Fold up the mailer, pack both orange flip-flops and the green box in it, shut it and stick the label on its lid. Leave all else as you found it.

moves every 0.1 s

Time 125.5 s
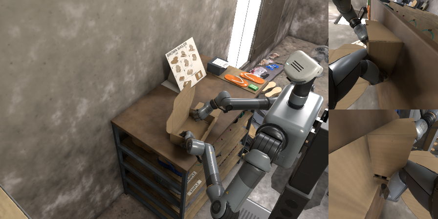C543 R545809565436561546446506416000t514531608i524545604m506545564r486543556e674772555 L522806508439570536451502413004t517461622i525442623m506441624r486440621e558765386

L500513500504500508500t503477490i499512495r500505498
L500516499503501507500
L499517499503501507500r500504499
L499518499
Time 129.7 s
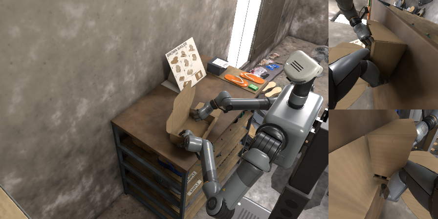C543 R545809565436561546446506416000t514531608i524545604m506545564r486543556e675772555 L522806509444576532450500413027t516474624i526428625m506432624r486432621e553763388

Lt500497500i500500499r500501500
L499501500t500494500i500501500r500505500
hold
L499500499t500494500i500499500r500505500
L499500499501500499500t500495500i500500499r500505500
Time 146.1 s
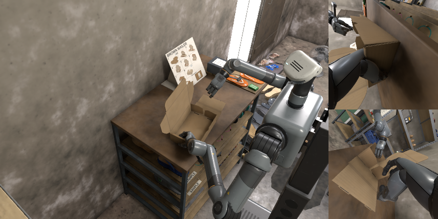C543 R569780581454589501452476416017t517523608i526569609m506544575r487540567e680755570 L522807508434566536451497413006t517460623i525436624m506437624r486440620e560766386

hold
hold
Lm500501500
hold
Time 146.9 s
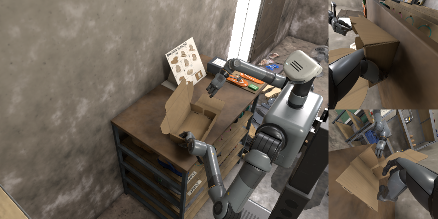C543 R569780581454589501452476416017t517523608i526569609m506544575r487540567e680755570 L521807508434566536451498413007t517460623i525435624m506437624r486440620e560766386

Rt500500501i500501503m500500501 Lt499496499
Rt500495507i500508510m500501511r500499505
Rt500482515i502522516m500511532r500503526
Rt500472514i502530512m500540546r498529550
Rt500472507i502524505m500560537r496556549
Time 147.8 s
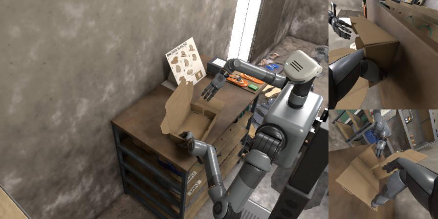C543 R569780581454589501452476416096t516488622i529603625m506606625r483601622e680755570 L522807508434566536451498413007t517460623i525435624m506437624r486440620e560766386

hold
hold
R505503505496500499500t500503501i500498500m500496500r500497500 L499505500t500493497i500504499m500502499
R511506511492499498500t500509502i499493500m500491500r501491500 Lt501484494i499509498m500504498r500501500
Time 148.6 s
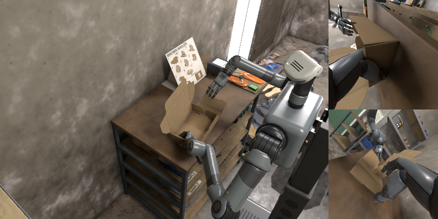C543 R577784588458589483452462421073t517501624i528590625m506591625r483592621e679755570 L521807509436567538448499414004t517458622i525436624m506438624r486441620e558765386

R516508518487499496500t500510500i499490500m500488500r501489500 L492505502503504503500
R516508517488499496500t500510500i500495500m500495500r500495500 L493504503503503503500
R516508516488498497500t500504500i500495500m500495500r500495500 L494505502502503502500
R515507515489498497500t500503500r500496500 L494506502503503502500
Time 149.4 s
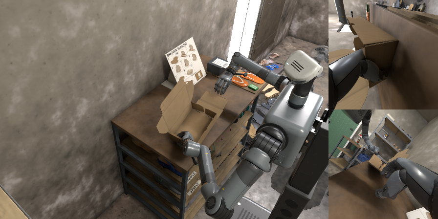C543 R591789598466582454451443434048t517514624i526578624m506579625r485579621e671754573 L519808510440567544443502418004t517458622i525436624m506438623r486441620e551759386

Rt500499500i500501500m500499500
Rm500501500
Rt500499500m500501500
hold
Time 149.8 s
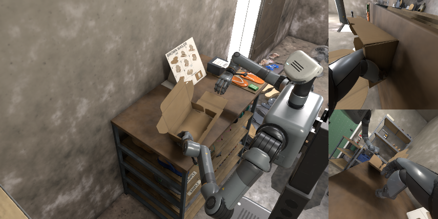C543 R591789598466582454451443434047t517515624i526578624m506579624r485579621e671754573 L519808510440567544443503418004t517458622i525436624m506438623r486441620e551759386

R498501502
hold
hold
hold
R498511500498500501500 L497510500
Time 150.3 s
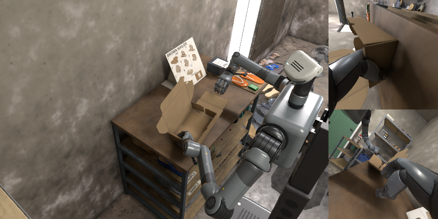C543 R590789599466582454451443434047t517515623i526578624m506579624r485579621e671754573 L519808510440567544443502418004t517458622i525436624m506438623r486441620e551759386

R497522499496500503500 L497511500
R496525499496500503500 L497512500t503475488i499513496m500506498
R495524498497500502500
R495522497498500501500
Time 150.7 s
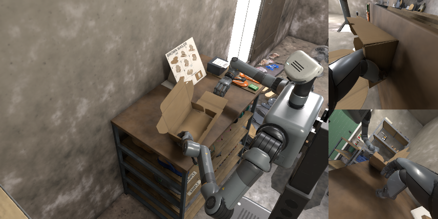C543 R590799597463578449454437437047t517515623i526578624m506579624r485579621e665757572 L519808510440567544443503418004t517458622i525436624m506438624r486441620e551759386

R493519494498500501500
R487513485500500500500
R480508476502500498500e508509493 L497512500500500505500
R477505471e509509492 L498511501498500507500
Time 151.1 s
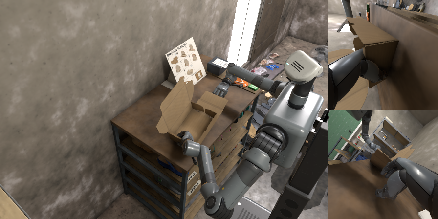C543 R584804591463578449454437437047t517515623i526578624m506579624r485579621e665761569 L519808510440567543442501418004t517458622i525436624m506438624r486441620e551759387

R476503470501500499500e506509491 L499511502497499508500
R478502473 L500511503495499509500e515518507
R482501478 L501511503493500510500e513518509
R487500485 L502511504492500511500
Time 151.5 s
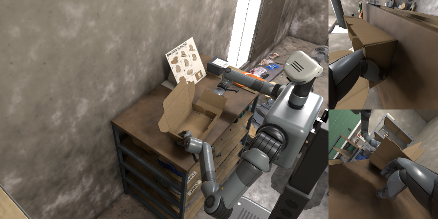C543 R576805578464579450453438436047t517515623i526578624m506578624r485579621e666764566 L520808511435566538442489419004t518458622i525435624m506438624r486442620e551762389

R491500490m500501501 L502511504492499511500
R493499493 L502511504493499510500
R494499495499500501500 L502511503495499508500
R493498494498500501500
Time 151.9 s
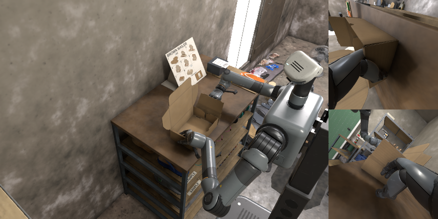C543 R573805574463578450454438437047t517515623i526578624m506578625r485579621e666765565 L521808512430565530444475421004t517458623i525436624m506439624r486442620e550764394

R492497492498500501500
R494498494
Rm500502500
hold
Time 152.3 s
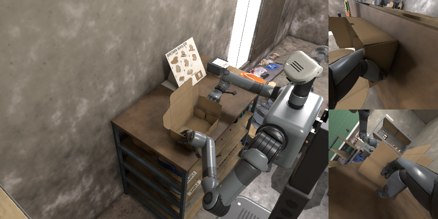C543 R571803572462577448455436438046t517515623i526578624m506577625r485579621e666766564 L521808513429564529444474421004t517458623i525436624m506438624r486442620e551765394

hold
Rm500503500
R496499497
R491495489501501499500
R489487487502501498500m500503500
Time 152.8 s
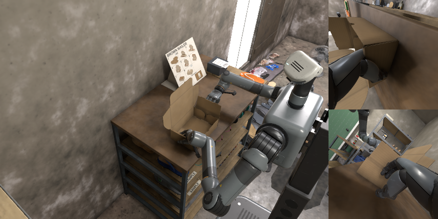C543 R569802570462577449454437438047t517515623i526578624m506578625r485579621e667767563 L521808513429564529444474421004t517458623i525436624m506438624r486442620e551765394

R491477491504500497500
R492474495505500496500m500503500
R492475496504500496500
R489481493503500498500
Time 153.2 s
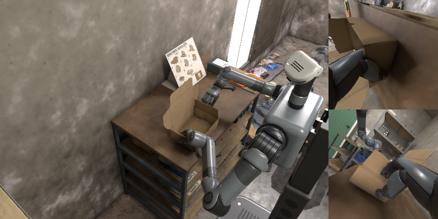C543 R566792567466582454451443434047t517515623i526578624m506579624r485579621e668764566 L521808513429564529444474421004t517458623i525436624m506438624r486442620e551765394

R486491488
R485501485500500499500
R485508485501500499500e493501499
R486513486504501499500
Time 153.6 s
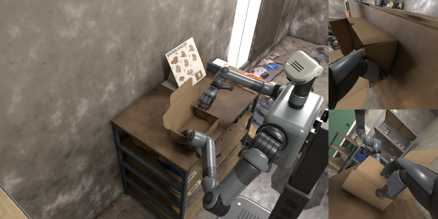C543 R561790561467584456450445433046t517515623i526576624m506579624r485579621e666764566 L521808513429564529444474421004t517458623i525436624m506438624r486442620e551764394

R488515488510504500500i500503501
R491515490515506501500i500503501
R495514493517506501500m500498500
R497513496518505501500i500501500
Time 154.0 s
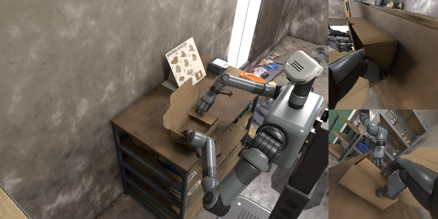C543 R557796557464590476445459427049t517515623i527580625m506581625r485579621e669765565 L521808512429564529444474421004t517458623i525436624m506438624r486442620e551764394

R497512497520505501500
R497511497521504501500
R497511497521503501500i500499500
R498510499516502501500
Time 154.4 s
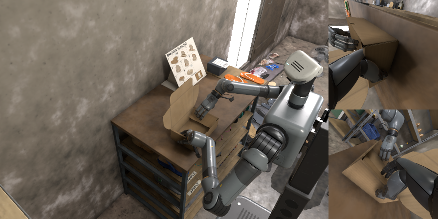C543 R556799557462592503442479422049t517514623i527581625m506579625r485579621e674764565 L521808512429564529444474421004t517458623i525436624m506438624r486442620e551764394

R498506500i500498500
hold
Rt500502501i500497500
hold
R500506503501500499500t500501500i500499500m500495500r500495500
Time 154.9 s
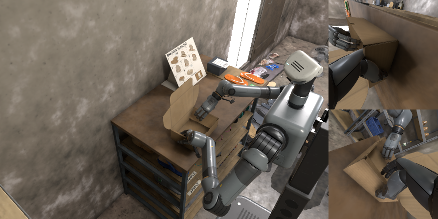C543 R556800556461591513441486421049t517514624i527580625m506579625r485579621e674764564 L521808512429564529444474421004t517458623i525436624m506438624r486442620e551764394

R501510506504501499500
R501513507505501498500i500501500m500495500r500495500
R500513507504501497500t500499500m500495500r501494500
R498513507503500498500t500506500i500497500m500499500r500498500
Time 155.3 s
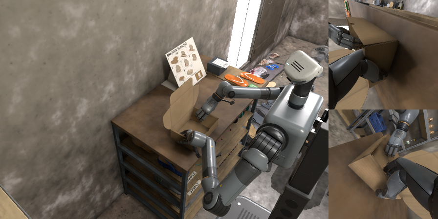C543 R557804558463591519440492421046t517515624i527581625m506574625r485573621e675764564 L521808512429564529444474421004t517458623i525436624m506438624r486442620e551765395

R498512506503500499500t501507499i500495499m500498499
R499510506503501499500t501507499r500500499
R499508506502500499500t500505499i500495499m500497499r500498500
R499507506502500499500t500504500i500496500m500497500
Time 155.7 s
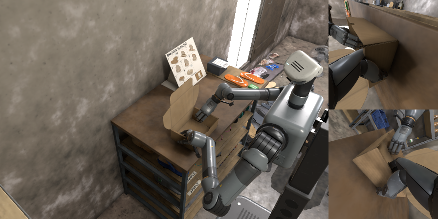C543 R557808560464591522440496420037t517522623i526576624m506573624r485571621e674764564 L521808512429564529444474421004t517458623i525436624m506438624r486442620e551765394

R499505505t500504500i500496500m500497500r500498500
R500502504t500505499i500496500m500496500r500498500
R500501505t500506499i500495500m500495500r500498500
R500501505t500506499i499494500r500497500
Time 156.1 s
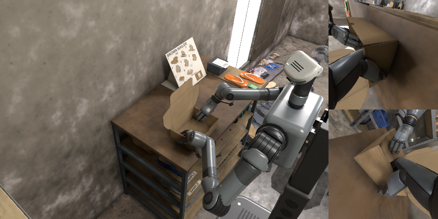C543 R557809561464590523440496420030t517527622i526575624m506572624r485569621e674764564 L521808513429565529444475421004t517458623i525436624m506438624r486442620e551765395

R501501505t500506499i499493499m500494499
R501501506t500506499i499492499m500493499r500497499
R501501506499500500500t501506499i499491499m500492499r500497499 L498511499501500505500
R501500506t501506498i499490498m500492498
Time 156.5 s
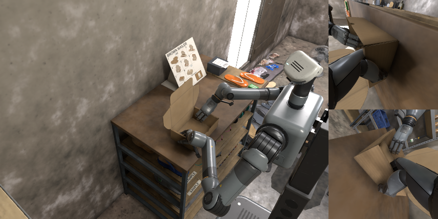C543 R557808561464591522440496420024t517532622i526573625m506571625r486568621e675764564 L521808513429564529444474421004t517458622i525436624m506438624r486441620e551765395

R501500506t501507498i499489498m500491498
R501500507500501500500t500508498
Ri499489498
R500500506500501500500t501509497i499488497m500491497r500497499 L498511498
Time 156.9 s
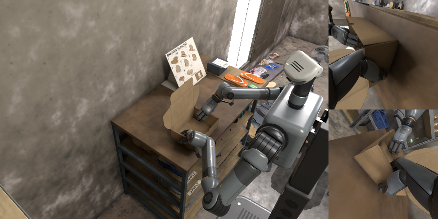C543 R558808561464591521440495420022t518533622i526573625m506570625r486568621e675764564 L521808513429564530444474421004t517458622i525436624m506438624r486441620e551765395

Rt501510497m500490497
Ri499487497
Rt501511496i499487497m500490497
Rt501512496
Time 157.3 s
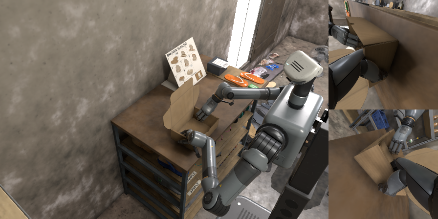C543 R558808561464591521440495420021t518533622i526572625m506570625r486567621e675764564 L521808513429564530444474421004t517458622i525436624m506438624r486441620e551765395

Rt501513496i499486497m500489497r500497499
Rt501516494i499484496m500488496
Rt502516494m500488496r500497499
R499500505t502517494i499485496m500488496
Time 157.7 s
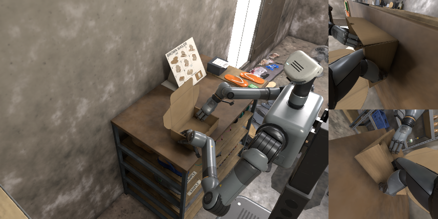C543 R558808562464591521440495420015t517536621i525568624m506566624r486566620e675764564 L521808513429564530444474422004t517458622i525436624m506438624r486441620e551765395

Rt502517494r500497500
Rt502518493i499487496m500489497
Rt502518493i499488497m500489497r500497500
Ri499489497r500496499
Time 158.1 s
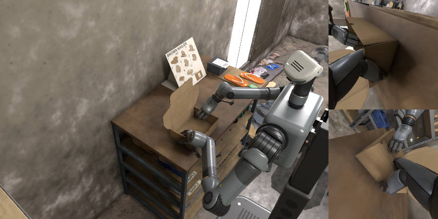C543 R558809563464591522440495420005t517540620i525562623m506562623r486563620e675763564 L521808513429564530444474422004t517458622i525436624m506438624r486441620e551764395

Rt502517493i499490497m500490497r500498500
Ri499490497
Rt503519492i499490497m500489496r500498500
R499499502i499489497r500497499 L499512498
R499498502
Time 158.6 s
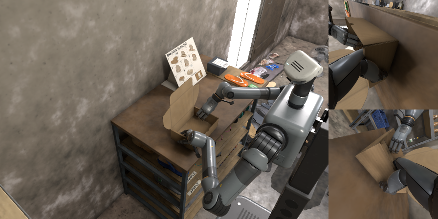C543 R558808563464591522440495420004t517540621i525560624m506561625r486562621e675763564 L521808513429564530444474421004t517458622i525436624m506438624r486441620e551764394

hold
Rt503520491i499488496m500488495
R499500502
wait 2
R499505502501500500500
R499510501503500501500
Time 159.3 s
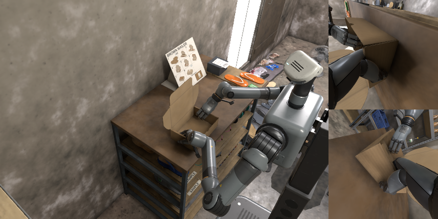C543 R558808563464591522440495420004t517540621i525560624m506560625r486562620e675763565 L521808513429564530444474421004t517458622i525436624m506438624r486442620e551764394

R499511501504501502500 L498512498
R500513501505501503500
R500515501506501504500
R500516501506500505500i499487495m500489496
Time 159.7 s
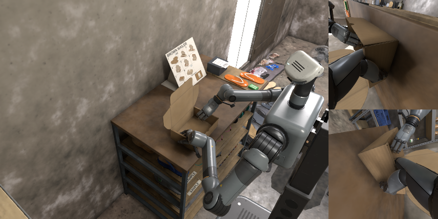C543 R558809562459587528440497420004t516540621i525560624m506560625r486562620e678765562 L521808513429564529444474421004t517458622i525436624m506438624r486441620e551765395

R500517501506500506500
R501517502507501506500
R501517502508501505500
R500517502508500505500
